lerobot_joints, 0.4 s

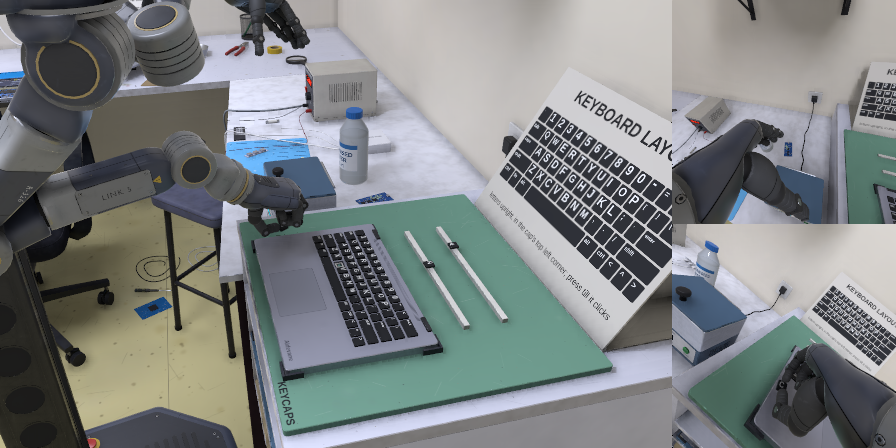R joints 21 -36 -30 128 -15 -47 2, 347 -113 41, 19 7 -98, 98 1 20, 3, tips 18 33 107, 19 59 108, 6 44 65, -10 41 58, -22 41 53. L joints -62 84 71 126 -54 -94 -20, 451 137 283, 16 -48 -86, -91 -41 6, 96, tips 15 12 123, 21 -106 124, 4 -106 125, -13 -107 122, -28 -104 102. Torso joints 663. Base. Camera 46 -962 607, 36 77 -53, 90 -43 0
{"right_j1.pos": 20.5, "right_j2.pos": -35.9, "right_j3.pos": -29.9, "right_j4.pos": 128.2, "right_j5.pos": -14.7, "right_j6.pos": -47.3, "right_j7.pos": 2.1, "right_grip.pos": 4, "right_thumb_x.pos": 17.5, "right_thumb_y.pos": 32.8, "right_thumb_z.pos": 106.7, "right_index_x.pos": 18.7, "right_index_y.pos": 58.9, "right_index_z.pos": 108.3, "right_middle_x.pos": 6.5, "right_middle_y.pos": 43.5, "right_middle_z.pos": 64.9, "right_ring_x.pos": -9.8, "right_ring_y.pos": 40.7, "right_ring_z.pos": 58.3, "right_little_x.pos": -21.6, "right_little_y.pos": 40.7, "right_little_z.pos": 52.9, "left_j1.pos": -62.2, "left_j2.pos": 83.7, "left_j3.pos": 70.7, "left_j4.pos": 126.4, "left_j5.pos": -54.2, "left_j6.pos": -94.4, "left_j7.pos": -19.9, "left_grip.pos": 100, "left_thumb_x.pos": 15.0, "left_thumb_y.pos": 12.0, "left_thumb_z.pos": 123.1, "left_index_x.pos": 21.1, "left_index_y.pos": -105.6, "left_index_z.pos": 124.2, "left_middle_x.pos": 4.0, "left_middle_y.pos": -106.2, "left_middle_z.pos": 125.3, "left_ring_x.pos": -12.6, "left_ring_y.pos": -106.9, "left_ring_z.pos": 121.5, "left_little_x.pos": -28.2, "left_little_y.pos": -104.4, "left_little_z.pos": 102.2, "t1.pos": 663.1, "forward.pos": 0.0, "left.pos": 0.0, "turn_left.pos": 0.0}

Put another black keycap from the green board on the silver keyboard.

{"right_j1.pos": 25.8, "right_j2.pos": -23.7, "right_j3.pos": -23.6, "right_j4.pos": 126.4, "right_j5.pos": -9.4, "right_j6.pos": -58.7, "right_j7.pos": 2.2, "right_grip.pos": 0, "right_thumb_x.pos": 17.4, "right_thumb_y.pos": 35.9, "right_thumb_z.pos": 105.2, "right_index_x.pos": 19.3, "right_index_y.pos": 54.5, "right_index_z.pos": 106.0, "right_middle_x.pos": 6.5, "right_middle_y.pos": 44.0, "right_middle_z.pos": 64.4, "right_ring_x.pos": -9.8, "right_ring_y.pos": 41.3, "right_ring_z.pos": 57.8, "right_little_x.pos": -21.2, "right_little_y.pos": 40.8, "right_little_z.pos": 52.7, "left_j1.pos": -62.3, "left_j2.pos": 83.6, "left_j3.pos": 70.7, "left_j4.pos": 126.4, "left_j5.pos": -54.2, "left_j6.pos": -94.4, "left_j7.pos": -19.8, "left_grip.pos": 100, "left_thumb_x.pos": 15.0, "left_thumb_y.pos": 11.9, "left_thumb_z.pos": 123.1, "left_index_x.pos": 21.1, "left_index_y.pos": -105.6, "left_index_z.pos": 124.2, "left_middle_x.pos": 4.0, "left_middle_y.pos": -106.2, "left_middle_z.pos": 125.3, "left_ring_x.pos": -12.6, "left_ring_y.pos": -106.9, "left_ring_z.pos": 121.5, "left_little_x.pos": -28.2, "left_little_y.pos": -104.3, "left_little_z.pos": 102.2, "t1.pos": 663.1, "forward.pos": 0.1, "left.pos": 0.0, "turn_left.pos": 0.0}
